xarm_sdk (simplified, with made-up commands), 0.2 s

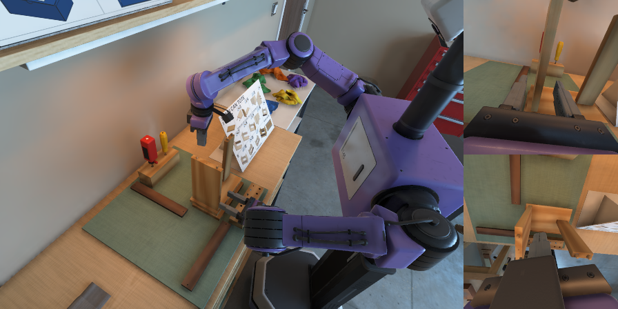R 585 -73 311, 1 0 -100, -2 -100 0, 0. L 467 17 129, 95 -33 0, -33 -95 0, 50. Base. Camera 425 537 874, 6 -71 -70, -98 -17 9
right.set_servo_cartesian([585.4, -73.1, 311.2, -179.7, -0.3, -1.3])
right.set_gripper_position(0)
left.set_servo_cartesian([467.3, 17.0, 128.7, 104.7, -89.9, 56.4])
left.set_gripper_position(449)
base.move(0.0, 0.0, 0.0)

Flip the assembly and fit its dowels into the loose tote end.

right.set_servo_cartesian([585.2, -73.0, 311.1, -179.8, -0.3, -1.3])
right.set_gripper_position(45)
left.set_servo_cartesian([488.9, 9.8, 128.6, 96.0, -89.8, 65.1])
base.move(-0.1, 0.0, 0.0)
